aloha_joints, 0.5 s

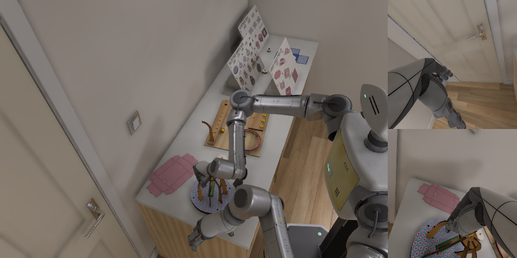R joints 73 36 -84 110 47 -106 139, 639 -96 188, 6 2 -100, 66 -75 3, 0, tips 18 45 134, 18 58 135, 7 49 68, -11 47 60. L joints 70 72 -50 137 65 -100 92, 569 250 414, 0 0 -100, -96 -29 0, 104, tips 9 10 133, 25 -112 135, 6 -113 135, -11 -113 131. Torso joints 803. Base. Camera 531 625 1310, 11 -68 -73, -99 -8 -7
[1.225, 1.255, -0.876, 2.391, 1.135, -1.754, 1.611, 1.00, 0.009, 0.010, 0.133, 0.025, -0.112, 0.135, 0.006, -0.113, 0.135, -0.011, -0.113, 0.131, 1.278, 0.635, -1.469, 1.927, 0.828, -1.845, 2.419, 0.00, 0.018, 0.045, 0.134, 0.018, 0.058, 0.135, 0.007, 0.049, 0.068, -0.011, 0.047, 0.060, 0.803, 0.000, 0.000, 0.000]

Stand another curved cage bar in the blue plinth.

[1.225, 1.255, -0.876, 2.391, 1.135, -1.754, 1.612, 1.00, 0.009, 0.010, 0.133, 0.025, -0.112, 0.135, 0.006, -0.113, 0.135, -0.011, -0.113, 0.131, 1.277, 0.622, -1.476, 1.919, 0.824, -1.865, 2.435, 0.00, 0.020, 0.071, 0.122, 0.023, 0.031, 0.121, 0.007, 0.049, 0.068, -0.011, 0.047, 0.060, 0.803, 0.000, 0.000, 0.000]
